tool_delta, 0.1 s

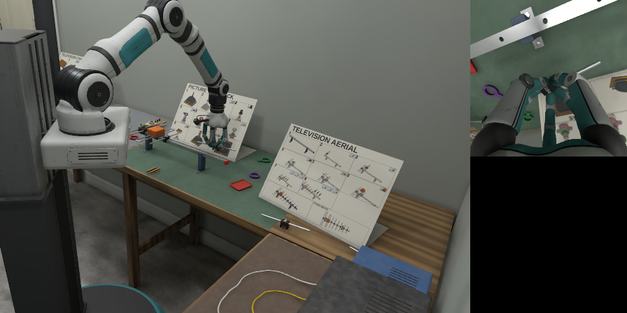R -44 584 1452, 0 100 0, 30 0 95, 16, tips 0 -11 146, 15 -5 146, 8 17 145, -7 16 144, -21 -7 146. Base. Camera 676, 3 40 92, 100 -7 0

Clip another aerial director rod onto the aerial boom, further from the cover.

R533491487500500467496t500526480i466512472m489468476r507469479l536513471 B500500500
